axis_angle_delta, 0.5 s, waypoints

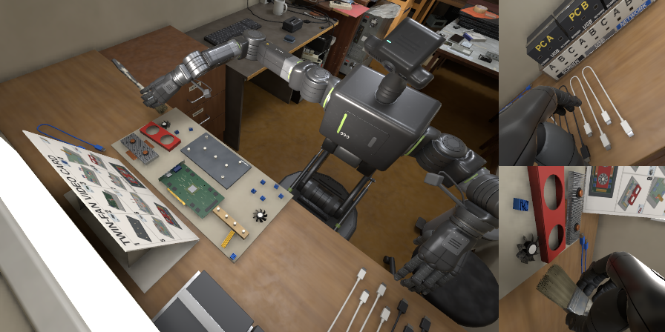R 477 -663 906, 17 -79 -59, 95 29 -12, 32, tips 16 24 124, 20 71 125, 5 70 125, -12 65 122, -28 68 109. L 420 280 958, 0 0 -100, -100 0 0, 96, tips 15 12 123, 21 -106 124, 4 -106 125, -13 -107 122, -28 -104 102. Base. Camera 829 60 1531, -48 -33 -81, -66 75 9

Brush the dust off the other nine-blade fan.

right position: 1.9 0.6 1.2; rotation: -0.96 -0.29 0.04 0.9; gripper: 1.7; thumb: 0.3 3.9 -1.6; index: 0.0 -2.2 -0.7; middle: 0.0 -1.7 -0.7; ring: 0.0 -0.4 -0.1; little: 0.0 0.0 0.0
left position: 0.1 0.0 0.0
base: 0.0 0.0 0.0
